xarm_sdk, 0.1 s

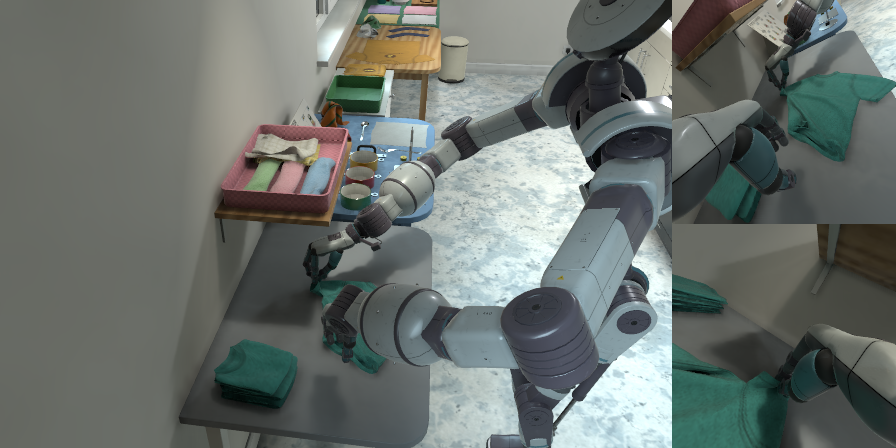R 736 -55 781, 30 21 -93, 91 23 35, 0, tips 18 50 153, 30 60 154, 4 60 154. L 606 296 862, 0 0 -100, -48 88 0, 46, tips 21 -25 153, 30 -91 155, 5 -91 154. Base. Camera 456 1285 1892, 13 -82 -56, -99 -15 -1
right.set_servo_cartesian([736.2, -54.6, 780.9, 159.5, -7.1, 106.9])
right.set_gripper_position(0)
right.move_thumb(17.8, 50.1, 152.9)
right.move_index(29.6, 60.4, 154.2)
right.move_middle(3.6, 59.8, 153.9)
left.set_servo_cartesian([606.1, 295.7, 862.3, 179.9, 0.1, -151.5])
left.set_gripper_position(326)
left.move_thumb(21.0, -25.3, 153.3)
left.move_index(29.8, -91.2, 154.6)
left.move_middle(5.5, -91.5, 154.5)
base.move(0.0, 0.0, 0.0)

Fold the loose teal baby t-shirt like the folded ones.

right.set_servo_cartesian([736.5, -54.7, 780.7, 159.5, -7.1, 106.9])
right.move_thumb(24.9, 82.0, 138.8)
right.move_index(28.0, 39.2, 144.4)
right.move_middle(6.4, 50.7, 149.3)
left.set_servo_cartesian([606.8, 287.7, 858.3, 179.9, 0.1, -148.5])
left.set_gripper_position(325)
left.move_thumb(21.2, -25.0, 153.4)
left.move_index(29.8, -91.3, 154.5)
left.move_middle(5.5, -91.5, 154.4)
base.move(0.1, 0.0, 0.0)
